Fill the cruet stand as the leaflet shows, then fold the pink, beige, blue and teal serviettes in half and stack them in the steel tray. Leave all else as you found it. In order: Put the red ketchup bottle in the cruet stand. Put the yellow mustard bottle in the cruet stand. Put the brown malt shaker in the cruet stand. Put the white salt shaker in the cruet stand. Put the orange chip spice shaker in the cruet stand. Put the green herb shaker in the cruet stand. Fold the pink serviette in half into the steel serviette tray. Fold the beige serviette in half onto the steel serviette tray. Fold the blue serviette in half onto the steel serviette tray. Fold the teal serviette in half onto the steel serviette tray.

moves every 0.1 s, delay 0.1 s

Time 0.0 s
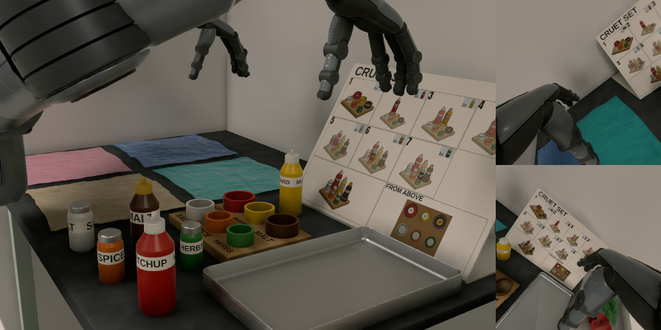C516 R537528439500600500584501555096t517487622i529606624m506607625r482607621e470505355 L483536552499600499416499446096t517513622i529394623m506393625r482393621e387524576

hold
B495500500
B481500500
B467500500
B459500500
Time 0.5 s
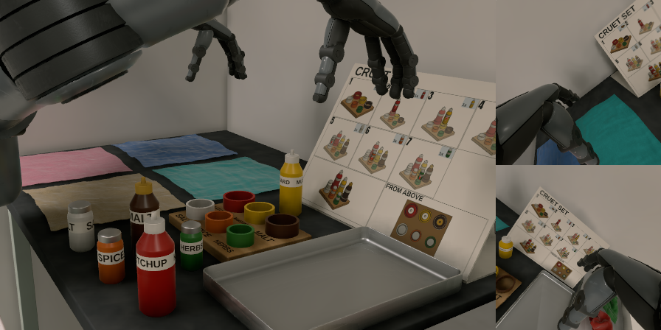C516 R532529436499600499584501555096t517487622i529606623m506607625r482607621e463505352 L478537549498600499416498446096t517513622i529394623m506393625r482393621e380524572

B463500500
B476500500
hold
B500500500
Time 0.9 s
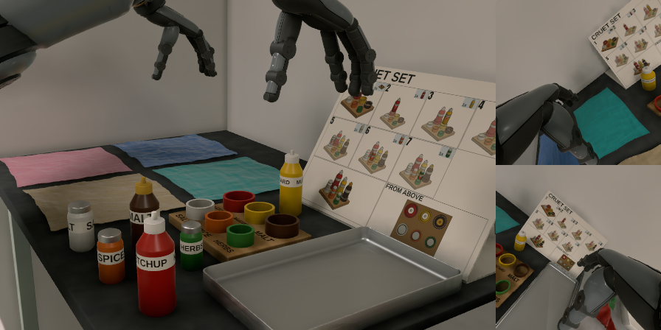C516 R520527429500600500584500554096t517487622i529606623m506607625r482607621e454505345 L467535542500600500416500446096t517513622i529394623m506393625r482393621e371524566

B500500500
B497500500
B496500500
B495500500
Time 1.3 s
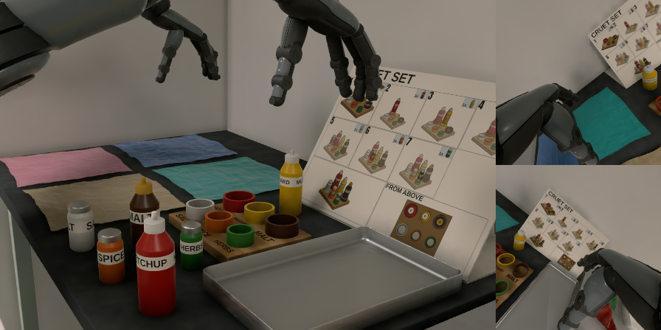C516 R520527428500600500584500554096t517487622i529606623m506607625r482607621e453505345 L467536541499600499416499446096t517513622i529394623m506393625r482393621e370524565

B494500500
B493500500
B492500500
B492500500
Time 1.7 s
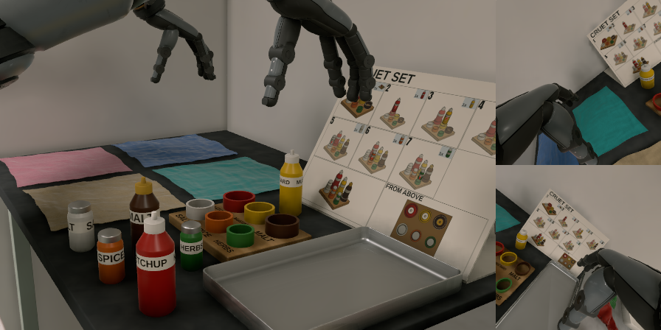C516 R518528427500600499584501555096t517487622i529606623m506607625r482607621e451505344 L465536541499600499416499446096t517513622i529394623m506393625r482393621e368524564

B491500500
B491500500
B490500500
B490500500
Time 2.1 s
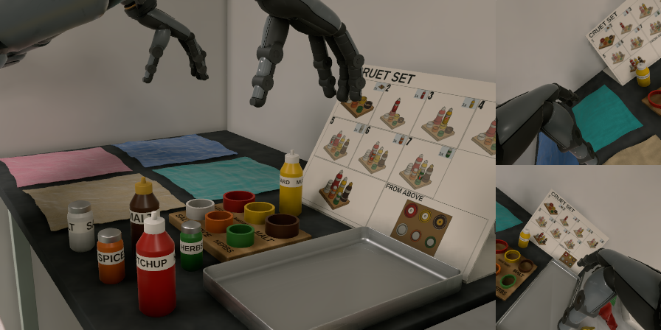C516 R515528425500600500584501555096t517487622i529606623m506607625r482607621e448505341 L462536538499600499416499446096t517513622i529394623m506393625r482393621e365524562

B489500500
B489500500
B489500500
B490500500
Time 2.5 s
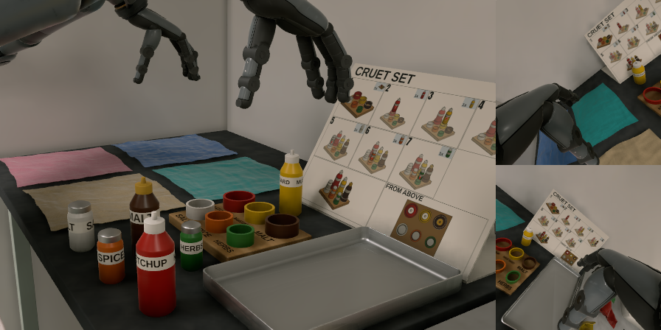C516 R511528423500600500584501555096t517487622i529606623m506607625r482607621e444505339 L457536536499600499416499446096t517513622i529394623m506393625r482393621e361524559

B490500500
B490500500
B490500500
B490500500
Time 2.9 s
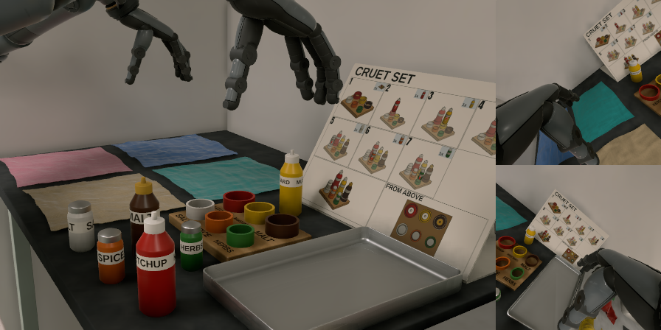C516 R507528420500600500584501555096t517487622i529606623m506607625r482607621e440505336 L453536533499600499416499446096t517513622i529394623m506393625r482393621e357524557

B491500500
B492500500
B493500500
B493500500
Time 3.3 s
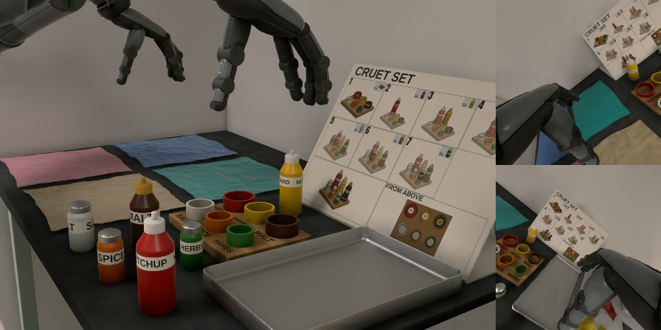C516 R504528418500600500584501554096t517487622i529606623m506607625r482607621e437505335 L451536531499600499416499446096t517513622i529394623m506393625r482393621e354524555

B494500500
B495500500
B496500500
B497500500
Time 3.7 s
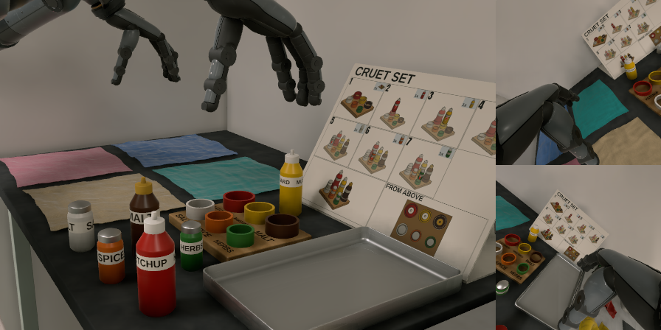C516 R502528417500600500584501554096t517487622i529606623m506607625r482607621e435505333 L449536530499600499416499446096t517513622i529394623m506393625r482393621e352524554

B498500500
hold
hold
B499500500
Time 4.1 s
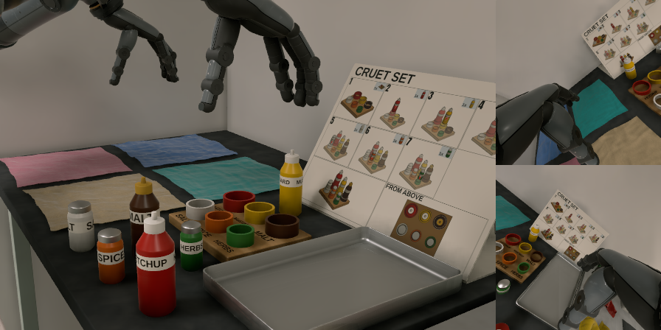C516 R502528417500600500584501554096t517487622i529606623m506607625r482607621e434505333 L448536530499600499416499446096t517513622i529394623m506393625r482393621e351524553

B498500500
B498500500
B497500500
B497500500
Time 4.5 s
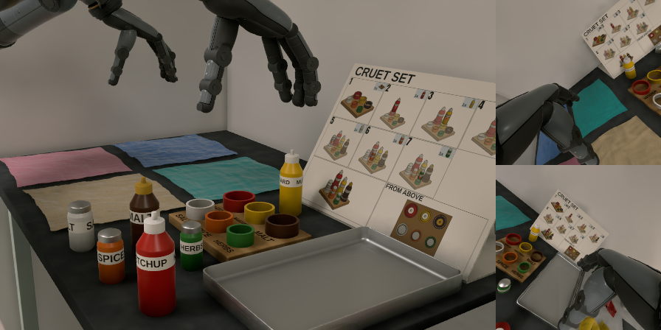C516 R501528416500600500584501554096t517487622i529606623m506607625r482607621e434505332 L448536529499600499416499446096t517513622i529394623m506393625r482393621e351524553

B496500500
B496500500
B495500500
B495500500
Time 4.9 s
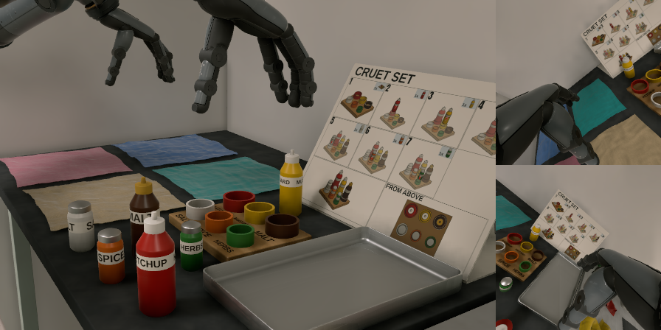C516 R499528415500600500584501554096t517487622i529606623m506607625r482607621e432505332 L446536528499600499416499446096t517513622i529394623m506393625r482393621e349524552

B495500500
B495500500
B495500500
B495500500
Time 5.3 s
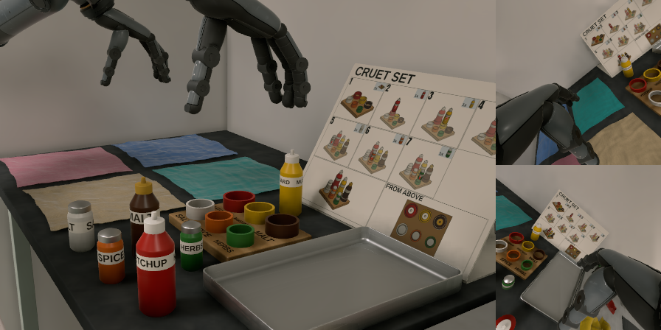C516 R497528414500600500584501554096t517487622i529606623m506607625r482607621e430505330 L444536527499600499416499446096t517513622i529394623m506393625r482393621e347524551

B495500500
B495500500
B496500500
B496500500
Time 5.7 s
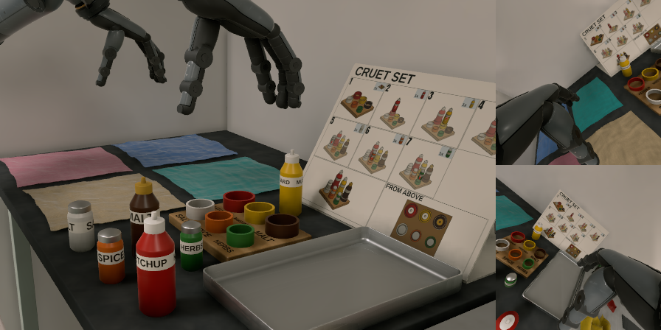C516 R496528413500600500584501554096t517487622i529606623m506607625r482607621e428505329 L442536526499600499416499446096t517513622i529394623m506393625r482393621e346524549

B497500500
B497500500
hold
B498500499
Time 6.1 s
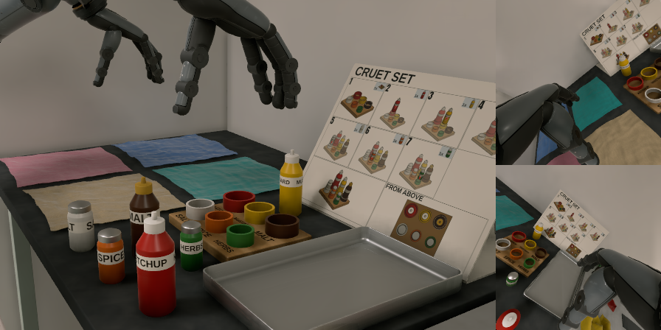C516 R495528413500600499584501555096t517487622i529606623m506607625r482607621e428505329 L441536526499600499416499446096t517513622i529394623m506393625r482393621e344524549

hold
hold
hold
hold
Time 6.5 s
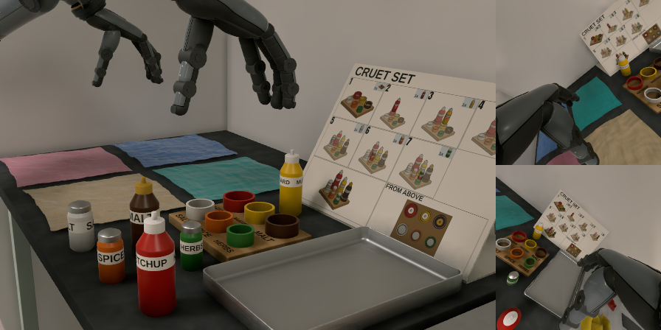C516 R495528412500600499584501554096t517487622i529606623m506607625r482607621e427505328 L441536525499600499416499446096t517513622i529394623m506393625r482393621e344524549

hold
Rr500498500
Rr502475501
Rr505446485
Rr504441460
Rr502462447
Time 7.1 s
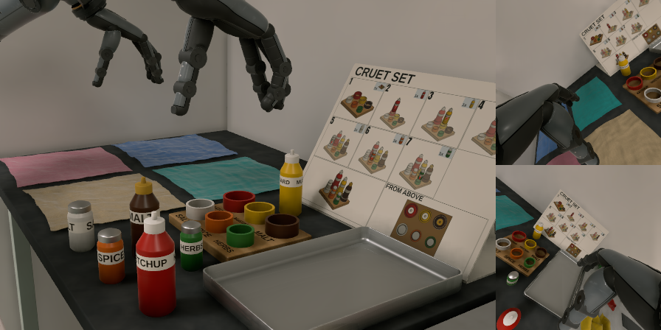C516 R495528412500600499584501554096t517487622i529606623m506607625r487553606e427505328 L441536525499600499416499446096t517513622i529394623m506393625r482393621e345524549

Rr501486465
hold
Rr500500495
R498501499t500501500
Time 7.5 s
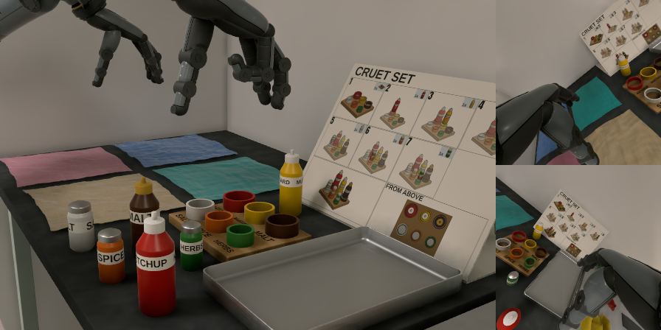C516 R494528412500600499584501554096t517487622i529606623m506607625r487540569e427505328 L441536525499600499416499446096t517513622i529394623m506393625r482393621e344524549

R494505500t500505502i500498501m500497501r500500496
R490511501t500503501m500497500r500500499
R501499496500500500500t500506502m500499500 L501498497
R501499497t500512503i500495502m500495500r500501498
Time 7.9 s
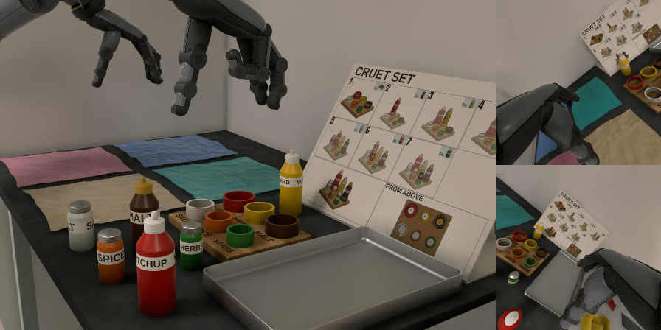C516 R494527412500600499584501554096t517492624i529604624m506605625r487540567e427505328 L441536526499600499416499446096t517513622i529394623m506393625r482393621e344524549

Rt500519504i499492503m500492501r500500497
Rt500518503i499491503m500491501r500500497
Ri500493501m500493500r500500497
Rt500484497i501505499m500505499r500500503 L500500498500501500500
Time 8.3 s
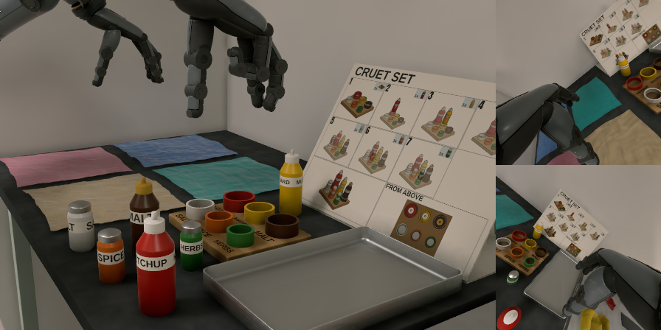C516 R494528412500600499584501554068t517510627i528594627m506595626r487540563e427505328 L441536525499600499416499446096t517513622i529394623m506393625r482393621e345524549

L500501495499503500500
L499503492497505501500
Rr500500501 L499504488495507502500
L498505484494510502500
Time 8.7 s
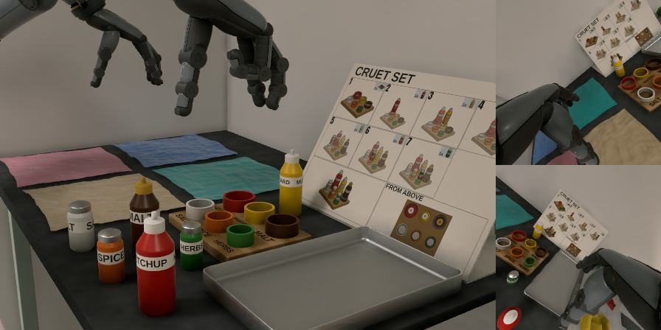C516 R494527412500600499584501554093t517492623i528600626m506602625r487540567e427505328 L441537521498600495412496452096t517513622i529394623m506393625r482393621e345525549

L498506481494512502500
L499507478493513502500
L499508477492513502500
L498507478492514502500
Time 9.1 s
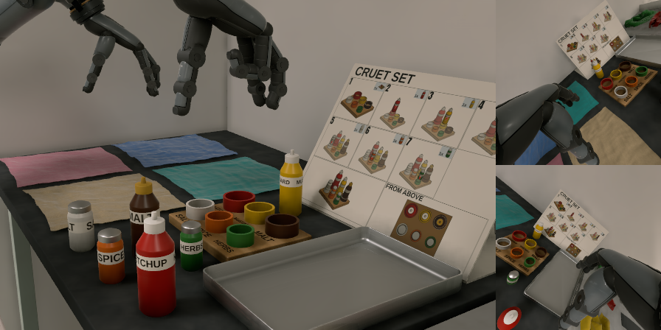C516 R494528412500600499584501554094t517491623i528600625m506602625r487540567e427505328 L440541511492598485404488474096t517513622i529394623m506393625r482393621e345528548

L498507478492514503500
L498506477491513503500
L497504477491513501500
L496501477491513500500
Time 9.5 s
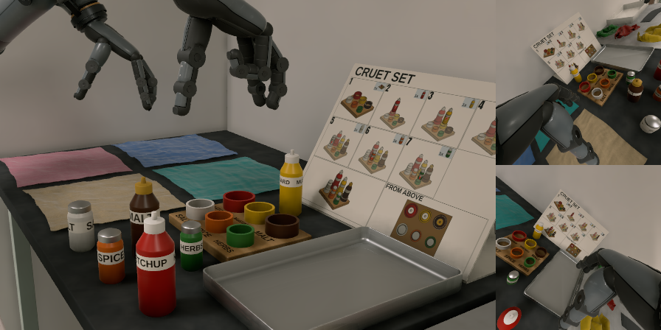C516 R494528412500600499584501554094t517491623i528600625m506602625r487540567e427505328 L439543502486596476402483493096t517513622i529394623m506393625r482393621e347532547

L495499476490512499500
L494499476489512499500
L494498476489512499500
L495498477490512499500
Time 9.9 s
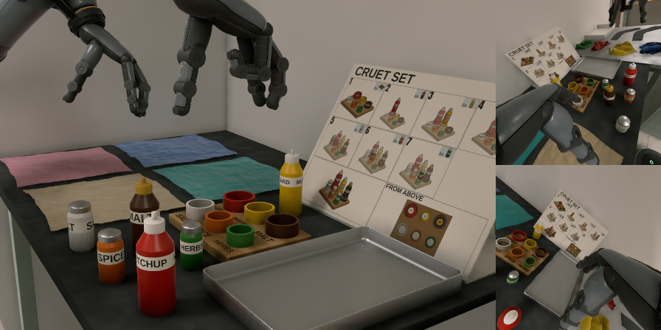C516 R494527412500600499584501554094t517491623i528600625m506602625r487540567e427505328 L436542491481591464402485514096t517513622i529394623m506393625r482393621e348537546

L495497477490512498500
L494496476489511498500
L494494477488510498500
L494491478487509497500
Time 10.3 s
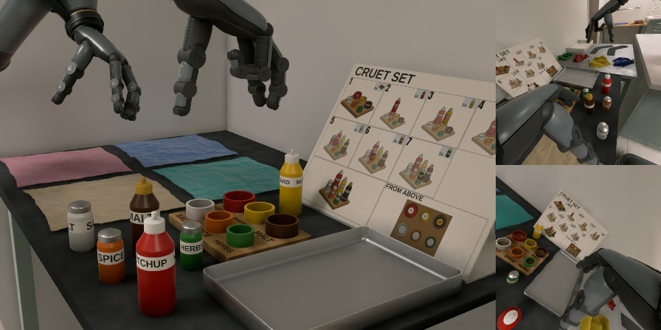C516 R494528412500600499584501554094t517491623i528600625m506602625r487540567e427505328 L434540480477585454406492532096t517513622i529394623m506393625r482393621e350542545

L494489478487509496500
L493488478487508496500
L493488479487508496500
L494488480487507496500
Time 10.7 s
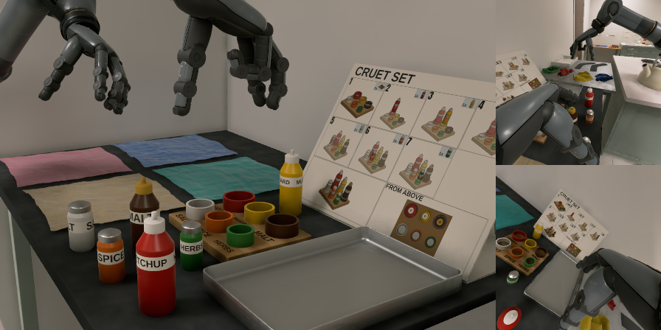C516 R494528412500600499584501554094t517491623i528600625m506602625r487540567e427505328 L431534470475577441411505545096t517513622i529394623m506393625r482393621e352548542

L495490483489506497500
L496492486491505498500
L497494490494504498500
L498496494496503499500
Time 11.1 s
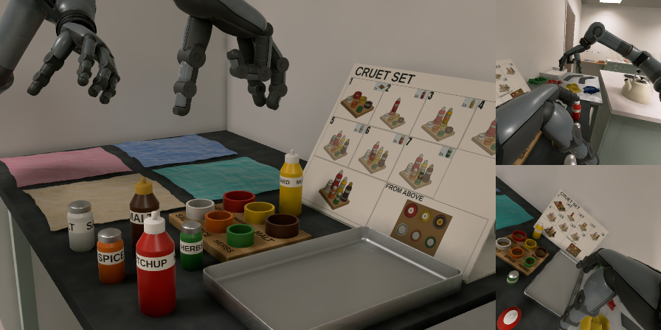C516 R494528412500600499584501554094t517491623i528600625m506602625r487540567e427505328 L429530464473569433415515550096t517513622i529394623m506393625r482393621e353553539

hold
hold
L500500500
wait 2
R500497500e500498500 L500497500e498495501
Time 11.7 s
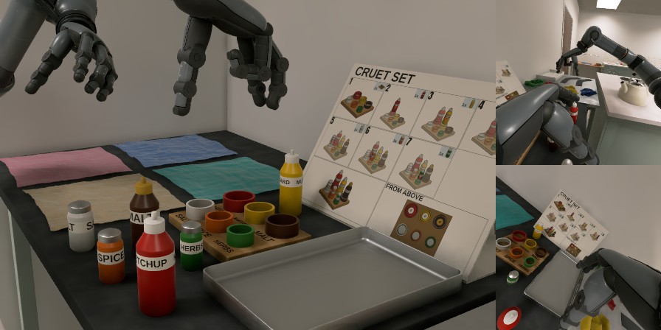C516 R494528412500600499584501554094t517491623i528600625m506602625r487540567e427505328 L429530463472568432416516551096t517513622i529394623m506393625r482393621e354553539

R500492500e500493500 L500492500e498490501
R499486500e500487500 L499487500e498486501
R499482500e500483500 L499483500e499483500
R500479500e500479500 L500478500e500480500
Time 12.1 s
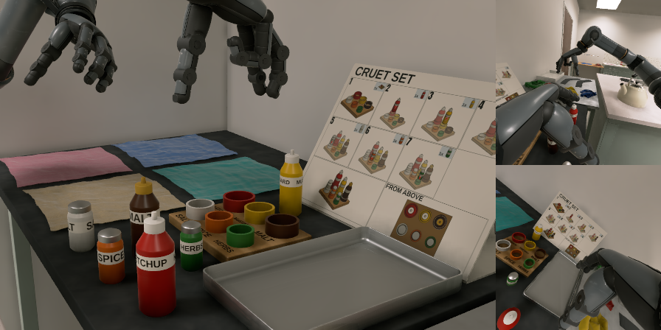C516 R494522412500600499584501554094t517491623i528600625m506602625r487540567e427499328 L428524463472568432416516551096t517513622i529394623m506393625r482393621e354547539

R500475500e499476501 L500475500e501477500
R500474500e499475501 L500475500e501477501
R500478500e499478500 L500477500e500479500
R500479500e500479500 L500478500e500479500
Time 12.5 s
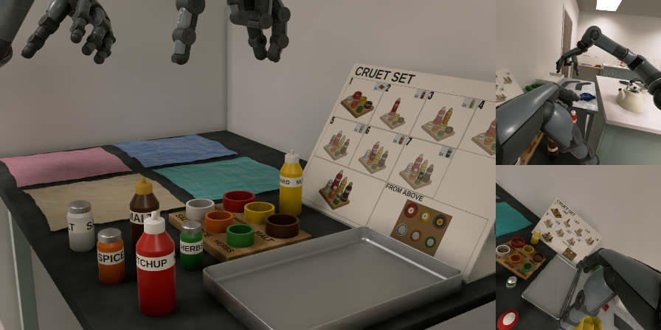C516 R494511412500600499584501554094t517491623i528600625m506602625r487540567e427489329 L429514463472568432416516551096t517513622i529394623m506393625r482393621e354538539

R500479500e500479500 L500479500e499479500
R500478500e500478500 L500479500e499479500
R499478500e500478500 L499478500e499479500
R499478500e500478500 L499478500e499479500
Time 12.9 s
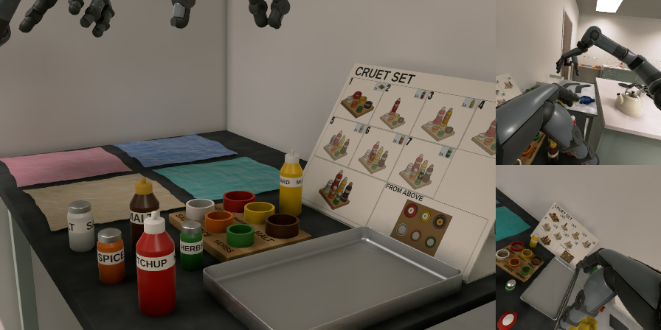C516 R494502412500600499584501554094t517491623i528600625m506602625r487540567e427479328 L429504463472568432416516551096t517513622i529394623m506393625r482393621e354528539

R500478500e500478500 L500478500e499478500
R500478500e500478500 L500478500e499478500
R500478500e500478500 L500478500e499478500
R500478500e500478500 L500478500e499478500
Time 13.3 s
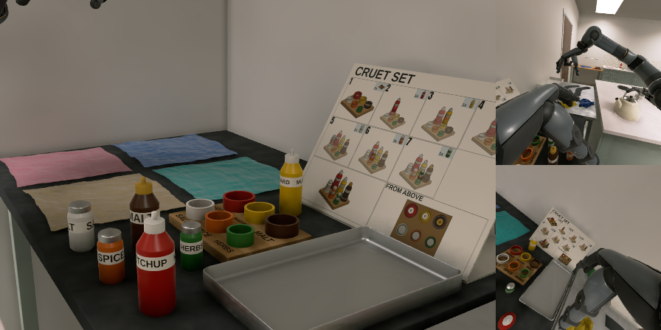C516 R494492412500600499584501554094t517491623i528600625m506602625r487540567e427470328 L429494463472568432415516551096t517513622i529394623m506393625r482393621e354518539

R500478500e500478500 L500478500e499478500
R500477500e500477500 L500477500e500478500
R500476500e500477500 L500476500e500477500
R500476500e500477500 L500476500e500477501
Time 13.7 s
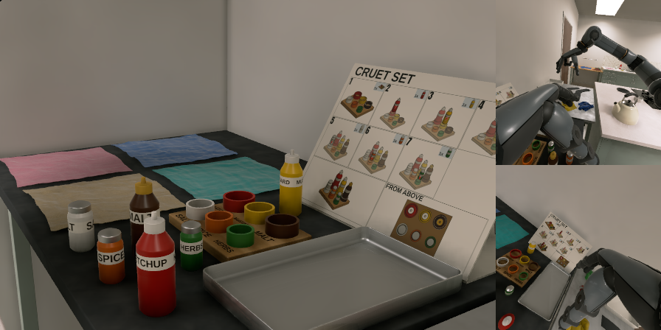C516 R494481412500600499584501554094t517491623i528600625m506602625r487540567e427460328 L429483463472568432416516551096t517513622i529394623m506393625r482393621e354508539

R500479500e500479500 L500479500e499479500
R499480501e500479500 L500480500e499480500
R499479501e500480500 L499480500e499480500
R500479500e500480500 L499479500e499480500
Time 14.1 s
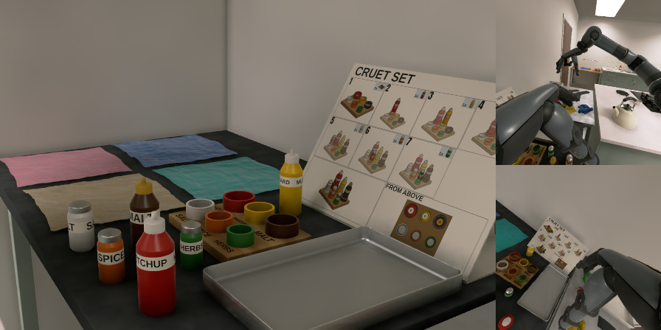C516 R494472412500600499584501554094t517491623i528600625m506602625r487540567e427450328 L428474463472568432416516551096t517513622i529394623m506393625r482393621e354499539

R500481500e500481499 L500480500e499480500
R500484500e501483499 L500484500e497481500
R500488500e501488499 L500489500e497486500
R500493500e500493499 L500493500e499492500
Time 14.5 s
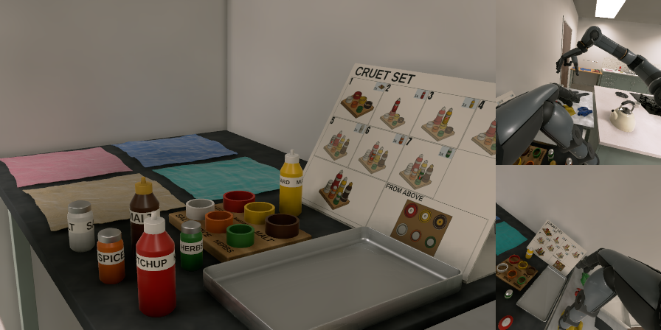C516 R494465412500600499584501554094t517491623i528600625m506602625r487540567e427443328 L428468463472568432416516551096t517513622i529394623m506393625r482393621e353491539

Re499496500
hold
hold
hold
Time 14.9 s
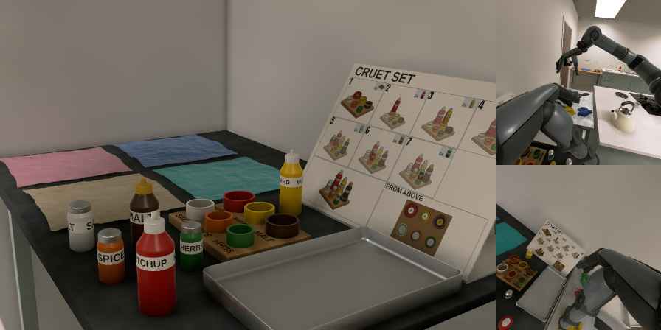C516 R494465412500600499584501554094t517491623i528600625m506602625r487540567e427442328 L429468463472568432416516551096t517513622i529394623m506393625r482393621e353490539

hold
B506500500
B519500500
B534500500
B542500500
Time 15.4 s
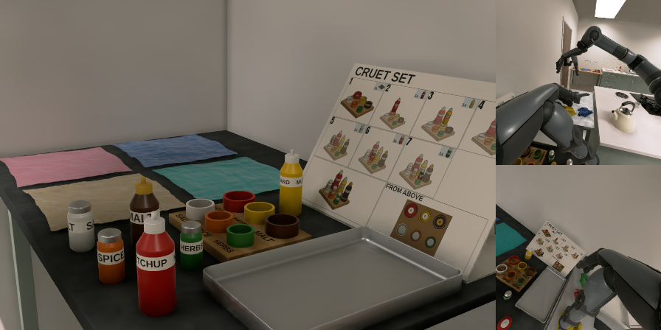C516 R498464415501600499584500554094t517491623i528600625m506602625r487540567e434442332 L433467466473568433416517551096t517513622i529394623m506393625r482393621e360490543

B540500500
B529500500
L495498497500500499500 B513500500
hold
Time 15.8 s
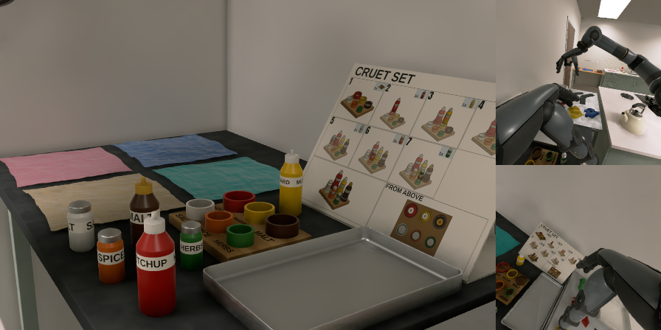C516 R515467425499600498584502554094t517491623i528600625m506602625r487540567e444443339 L449468476471567432415516551096t517513622i529394623m506393625r482393621e370491550

hold
L488496492
hold
hold
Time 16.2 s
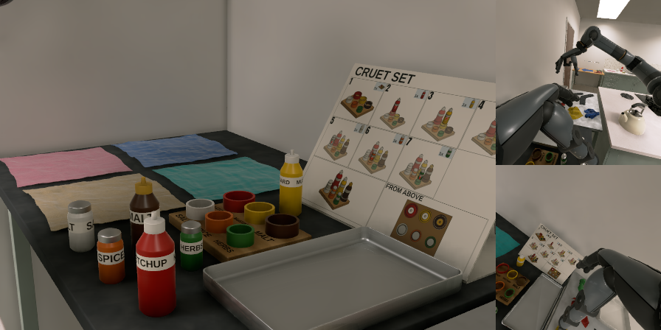C516 R508464421501600500584499554094t517491623i528600625m506602625r487540567e444443339 L442466471473569433416517551096t517513622i529394623m506393625r482393621e370490550

hold
hold
hold
hold
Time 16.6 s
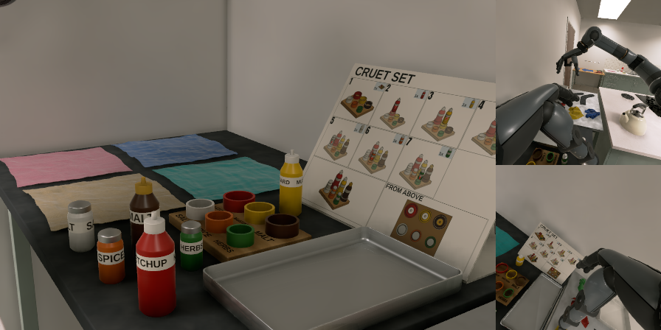C516 R513466424499600499584501554094t517491623i528600625m506602625r487540567e444442339 L447468475472568432415516551096t517513622i529394623m506393625r482393621e370491550

R492504497t500505500i500500499m500497500 L494502502502499499500
R493513499t500507500i499494499m500495500 L498510510504497499500
R492522500t500506500i499493499 L500517518505496500500
R487527499t500505500m500495500 L498520521507495499500
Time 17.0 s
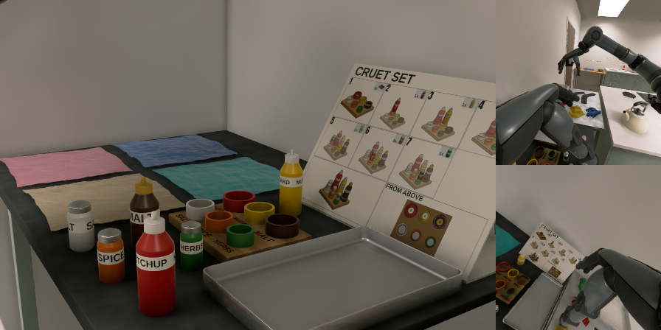C516 R508470422500600499584500554082t517498623i528593626m506598625r487540567e445451337 L445471477475571434414515549096t517513622i529394623m506393625r482393621e366491551

R480532497m500495500 L493524524510494498500
R474535495t500503500m500499500 L489527526511493498500
R474537495t500501500m500497500 L490529528511492498500
R476538496m500498500 L492529529512492498500
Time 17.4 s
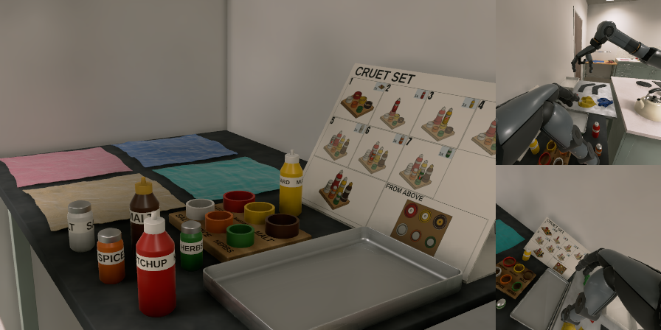C516 R498485420501600500584500554076t517501623i528592625m506595625r487540567e441468333 L442483489484581444409511541096t517513622i529394623m506393625r482393621e354491554

R477539497 L493530530512492498500
R477540496 L494530530512492498500
R476539496 L493530529512492498500
R476538495 L491529528511492498500
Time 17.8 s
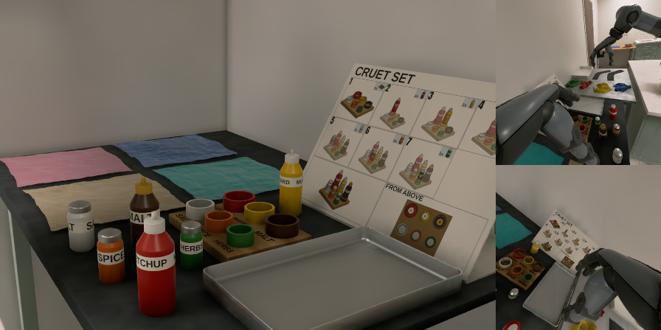C516 R488502419501600499584500554075t517501623i528592625m506593625r487540567e431480329 L440497503493590458405507531096t517513622i529394623m506393625r482393621e340491555

R476538495 L491530528511493499500
R476539496501500500500 L492530528512493499500
R478540497 L493531527512492498500
R481540497 L493533525512492498500
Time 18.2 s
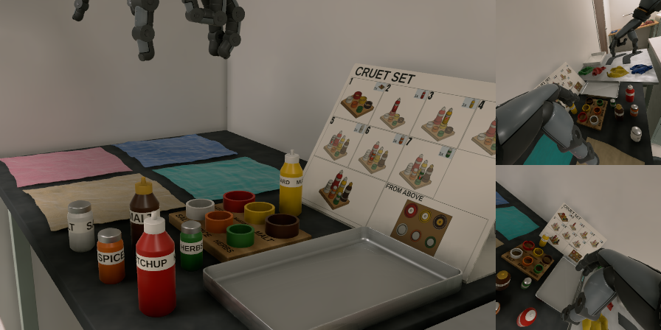C516 R479517417501600500584499554075t517501623i528592625m506593625r487540567e417487326 L437509514499596471403506522096t517513622i529394623m506393625r482393621e328490554

R484541497e481492493 L493536522511493499500
R487542497e487489494 L494538519511494501500
R491542498 L495538516510494502500
R494541499e498498500 L495537514510494501500
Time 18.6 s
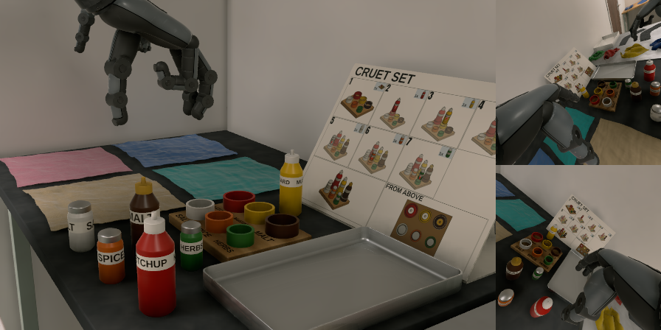C516 R472537416501600500584499554075t517501623i528592625m506593625r487540567e410486324 L434527525501599489401502511096t517513622i529394623m506393625r482393621e322491552

R495535499e504493499 L496533511509495501500
R495527499e503497500 L496527508507497501500
R497519500 L497518506505498501500
R498512500 L498511504503498500500
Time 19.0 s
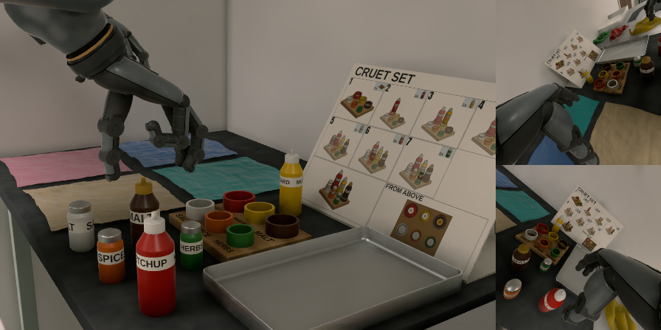C516 R470549416500600501584499554075t517501623i528592625m506593625r487540567e411485323 L432538529500600498400500506096t517513622i529394623m506393625r482393621e320495549

R499505500 L500505502
L500502500
R500500500 L500500500
hold
